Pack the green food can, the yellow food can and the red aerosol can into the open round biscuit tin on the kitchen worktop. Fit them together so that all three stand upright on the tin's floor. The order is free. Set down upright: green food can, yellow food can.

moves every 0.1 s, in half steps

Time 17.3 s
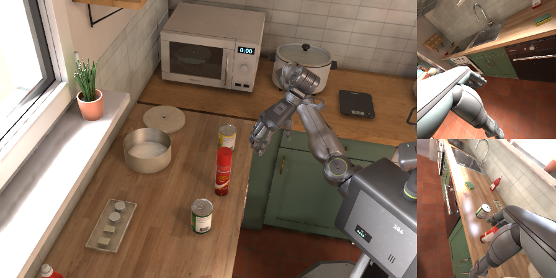C540 R571735523500600500417500444114t518487647i525624648m505625649r485625645l467623622e598720614 L659750339500600500583500556114t518513647i525376648m505376649r485375645l467377622e766696364

R502498501 L502498501
hold
R502492501e500494500 L502492501e500492500
R502484501e498488499 L502484499e500486500
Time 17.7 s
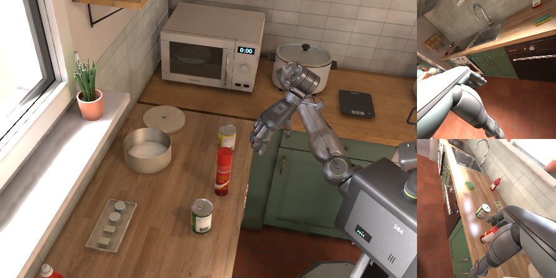C540 R571734523500600500417500444114t518487647i525624648m505625649r485625645l467623622e598720614 L659749339500600500583500556114t518513647i525376648m505376649r485375645l467377622e766695364

R502476501e496478499 L502476499e500476500
R502468501e498470499 L502470501e500470500
R502462501e498462501 L502462501e500462500
R502454501e504452501 L502454501e500454500
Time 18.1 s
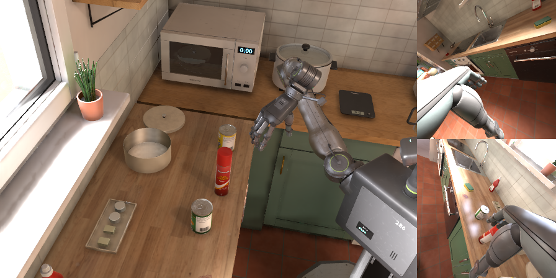C540 R571728523500600500417500444114t518487647i525624648m505625649r485625645l467623622e598715614 L659744339500600500583500556114t518513647i525376648m505376649r485375645l467377622e766690364

R502446499e515442502 L502446501e499448502
R502440499e528430502 L502440501e498442507
R502436499e536424502 L502436501e498440509
R502438501e525432501 L502438499e498442507
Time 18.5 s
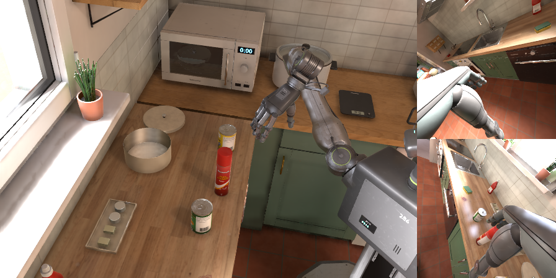C540 R571718523500600500417500444114t518487647i525624648m505625649r485625645l467623622e602704614 L659733339500600500583500556114t518513647i525376648m505376649r485375645l467377622e766681365

R502444501e508444500 L502444499e499446502
R502448501e498450501 L502448501e500450500
R502450499e496452501 L501450502e499450498
R502448501e498450501 L502448501e500448500
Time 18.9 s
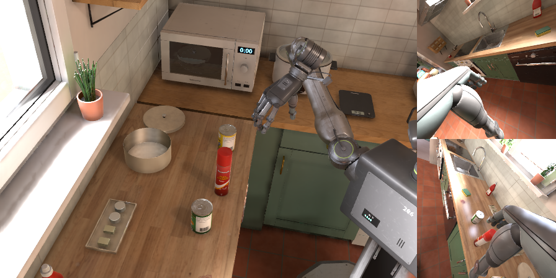C540 R571709523500600500417500444114t518487647i525624648m505625649r485625645l467623622e603694614 L659724339500600500583500556114t518513647i525376648m505376649r485375645l467377622e766671365

R502450501e494452500 L502450501e499450498
R502448501e500450500 L502448501e500450500
R502450501e498450501 L502450501e499450498
R502446501e504446501 L502446501e498448501
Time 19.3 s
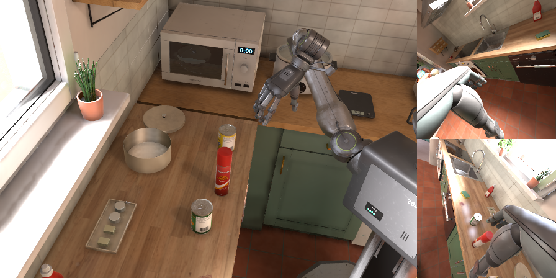C540 R571700523500600500417500444114t518487647i525624648m505625649r485625645l467623622e603685614 L659715339500600500583500556114t518513647i525376648m505376649r485375645l467377622e766663365

R502448501e500448500 L502448501e500448500
R502448501e498450499 L502448501e500448500
R502446501e502446499 L502448501e498448501
R502446501e500448500 L502448501e500448500
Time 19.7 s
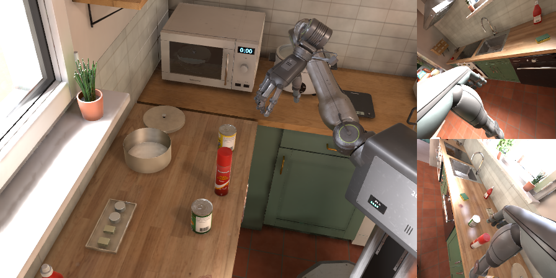C540 R571691523500600500417500444114t518487647i525624648m505625649r485625645l467623622e603676614 L659706339500600500583500556114t518513647i525376648m505376649r485375645l467377622e766654365

R502448501e498450501 L502448501e500448500
R502450501e496452499 L502450501e499450498
R502450501e496452499 L502450499e499450498
R502446501e506446500 L502446499e498448501
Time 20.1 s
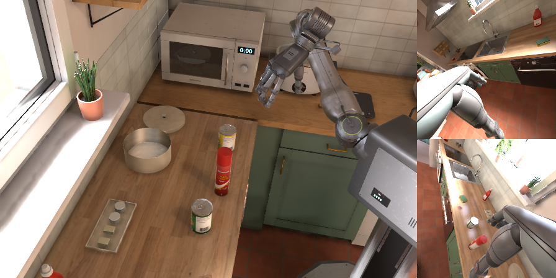C540 R571682523500600500417500444114t518487647i525624648m505625649r485625645l467623622e603667614 L659698339500600500583500556114t518513647i525376648m505376649r485375645l467377622e766645365

R502446501e506446500 L502446501e499448502
R502448501e504446499 L502448501e499448502
R502450501e498452501 L502450501e500450500
R502452501e496452499 L502450501e499450498
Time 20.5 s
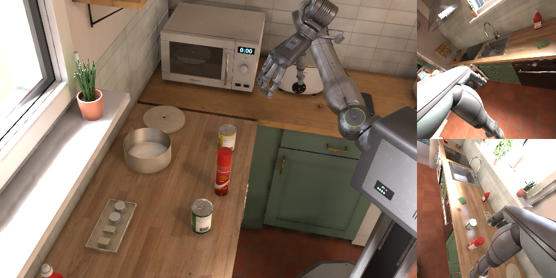C540 R571673523500600500417500444114t518487647i525624648m505625649r485625645l467623622e604658614 L659689339500600500583500556114t518513647i525376648m505376649r485375645l467377622e766636365

R502452501e494454500 L502452501e499452498
R502448501e502448499 L502448501e500450500
R502448501e498450501 L502450501e499450498
R504448501e498448501 L504448501e500448500
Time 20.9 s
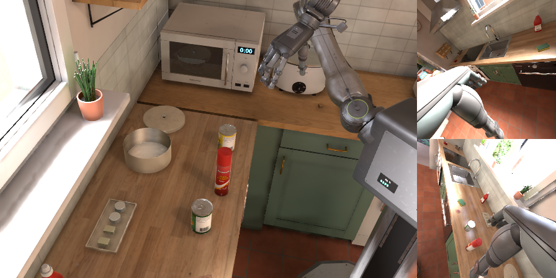C540 R571664523500600500417500444114t518487647i525624648m505625649r485625645l467623622e603650614 L659680339500600500583500556114t518513647i525376648m505376649r485375645l467377622e766627365

R504448501e496450499 L504448501e499448498
R502446501e502446499 L502444501e499446502
R502446501e502446499 L502446501e499446502
R502446501e504446499 L502446501e499446502
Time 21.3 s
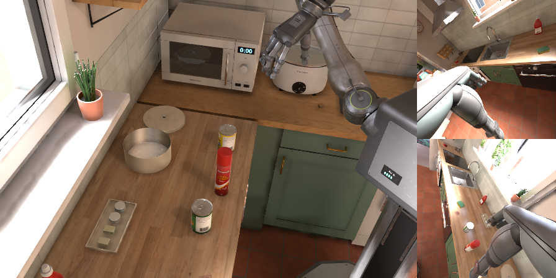C540 R571655523500600500417500444114t518487647i525624648m505625649r485625645l467623622e603641614 L659671339500600500583500556114t518513647i525376648m505376649r485375645l467377622e766618365

R502450501e494452500 L502450501e499450498
R502448501e498450501 L502448501e500448500
R502448501e500448500 L502448501e500448500
R502448501e498450501 L502448501e500448500
